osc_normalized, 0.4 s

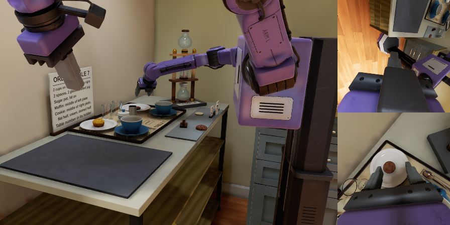R 605 -650 110, 39 -59 -71, -84 -54 -2, 63. L 458 481 368, -7 -53 -84, -22 -82 53, 0. Base. Camera 201 1000 464, 15 -95 -26, -99 -16 2

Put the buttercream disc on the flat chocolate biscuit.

[-0.628, 0.053, 0.001, 0.044, 0.035, -0.428, -0.34, 0.000, 0.000, 0.000, 0.000, 0.000, 0.000, 0.99, 0.000, 0.000, 0.000]
